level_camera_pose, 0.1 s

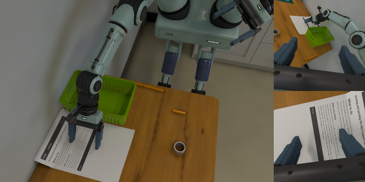R -169 805 384, -13 86 -49, -97 0 26, 85. L 289 505 633, -86 35 -37, -50 -41 77, 94. Camera 845, 1 80 60, 100 -2 0
R458701346487586451403500526085 L572626408414535463450459577094

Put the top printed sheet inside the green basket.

R458703346
